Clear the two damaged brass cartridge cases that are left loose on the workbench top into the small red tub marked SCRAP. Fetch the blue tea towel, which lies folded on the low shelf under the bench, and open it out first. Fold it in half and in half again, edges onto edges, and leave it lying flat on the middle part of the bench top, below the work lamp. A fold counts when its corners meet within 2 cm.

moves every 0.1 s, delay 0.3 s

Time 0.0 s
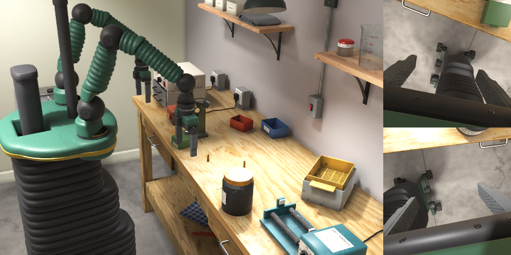C526 R495705629500600500547500412110e428599646 L439708772500600500547500412110e377598749

R498498500 L498499500
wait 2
Le503500495
R497500503500499500460 L500500501500500499460
R494504508500498500460 L501503500501500498460
R488510516500497500460 L502507500502501496460
R481516527500495500460 L505512499503501493460
R476521534500493499470 L507516498504501491473
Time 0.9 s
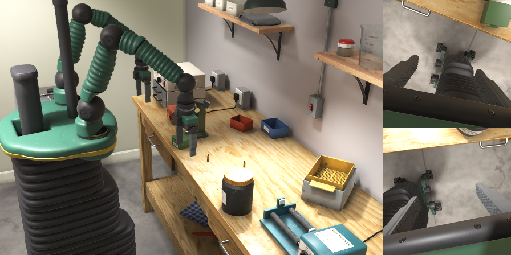C526 R494706630500600500548500412089e428599646 L439709773501600500547500412089e378598748

R473523536500492499500 L507519498504501491500
R473524537500492500500 L508519498504502490500
R473525537500491500500 L508519498505502490500
R473525537500491500500 L509518498505501490500
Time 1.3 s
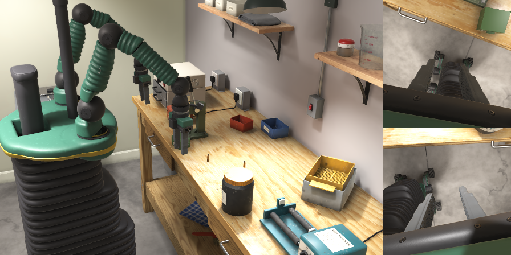C526 R486714641500600500555500416037e424598649 L442715772510599505546500411040e378598747

R473525537500492500500 L508518498505501490500
R473525537501492500500 L508518497504501490500
R473524537501492500500 L508518497504502490500
R474524537500492500500 L508518497505502490500
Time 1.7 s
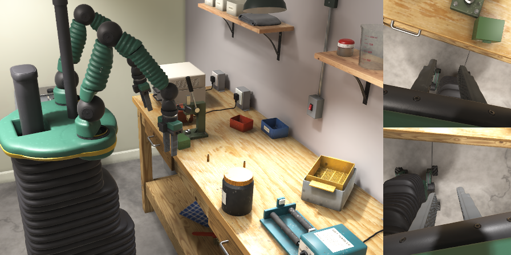C526 R476726657500600499565499424037e425598653 L446724771524596511544499410040e381599746

R474525537500492500500 L508518497505501490500
R473525537501492500500 L509518497504501490500
R473525537501492500500 L509518498504501491500
R474524536501492500500 L508517498505502491500
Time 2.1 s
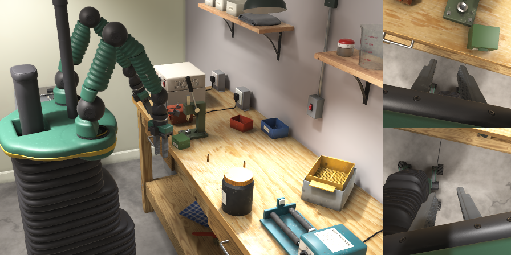C526 R465737673500600499574499432037e431600661 L450732769538591517541499409040e390603743

R475524535500492500500 L508516498505502490500e527519498
R477520531500493500500 L506514498504501491500e523518503
R483514523501495500500 L503510499503500494500
R490507513501497500500 L501505499
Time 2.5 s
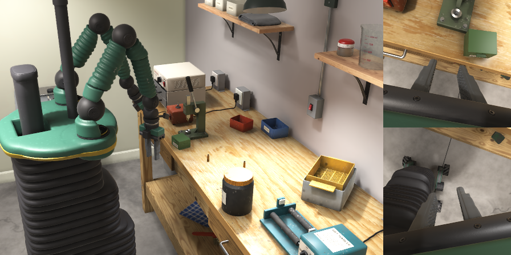C526 R454748688500600499581499442037e435606676 L454740768550584521539500408040e401610740

R495502504 L500500498501501498500
hold
R499499499
hold
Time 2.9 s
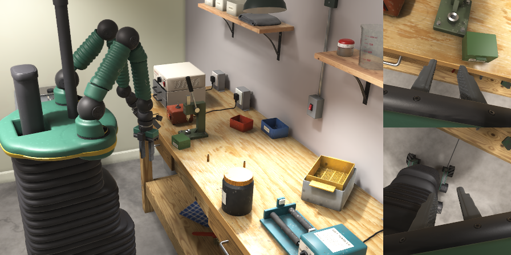C526 R448754697500600499585499447037e435610684 L456745768556579524539500408040e406614740

hold
hold
R498497500 L499498500
hold
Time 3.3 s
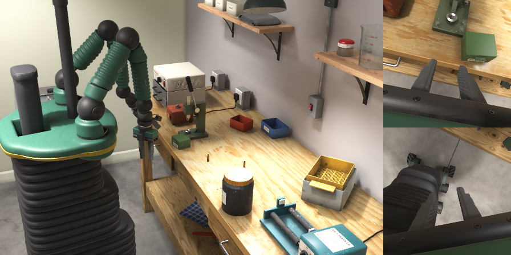C526 R448754697500600500585500447037e435610684 L456745768557579524538500408040e406614740

hold
hold
hold
Le499499506
